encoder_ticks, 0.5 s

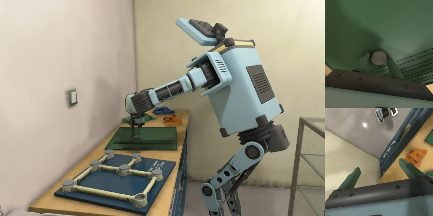R joints 108 73 -63 140 104 -104 84, 323 -299 1006, 0 0 -100, 27 96 0, 110. L joints 85 50 -77 93 -111 80 -50, 507 313 745, -1 1 -100, -100 3 1, 52. Torso joints 405. Base. Camera -507 1275 1249, 62 -75 -23, -77 -64 -2
3281,2879,1334,3644,3227,861,3001,110,3015,2621,1176,3103,789,2962,1484,52,405,0,0,2048

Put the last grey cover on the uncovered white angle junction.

3281,2880,1334,3644,3227,861,3001,110,3020,2625,1178,3110,793,2969,1486,31,405,0,0,2048
